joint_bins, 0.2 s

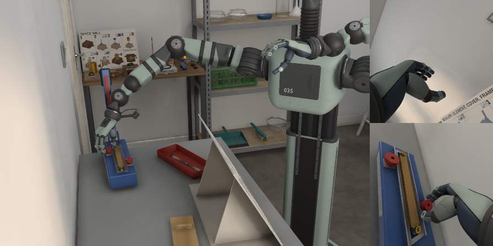R joints 128 61 -1 66 1 -21 -56, 511 -601 79, 0 0 -100, 99 -11 0, 32, tips 13 17 104, 20 61 105, 5 61 105, -8 34 55. L joints 154 45 63 137 23 30 -32, 434 2 452, 59 -50 -64, -49 41 -77, 49, tips 12 -8 104, 17 -70 105, 4 -70 105, -11 -71 102. Torso joints 740. Base. Camera 1567 433 755, -78 -50 -37, -53 85 -4

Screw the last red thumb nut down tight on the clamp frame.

127 128 128 127 128 128 128 101 128 128 128 128 128 128 128 128 128 128 128 128 128 127 128 128 128 128 128 156 128 128 128 128 128 128 128 128 128 128 128 128 128 128 128 128
